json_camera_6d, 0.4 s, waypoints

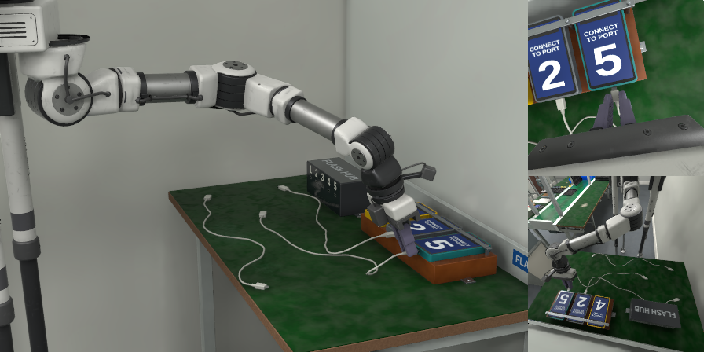R 279 138 1611, 37 85 38, 33 27 -91, 12. Base. Camera 1403, -2 -96 -29
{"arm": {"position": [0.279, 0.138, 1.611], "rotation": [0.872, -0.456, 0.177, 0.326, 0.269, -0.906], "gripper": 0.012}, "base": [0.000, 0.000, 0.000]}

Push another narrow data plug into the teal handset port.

{"arm": {"position": [0.286, 0.137, 1.613], "rotation": [0.865, -0.471, 0.175, 0.325, 0.260, -0.909], "gripper": 0.000}, "base": [0.000, 0.000, 0.000]}
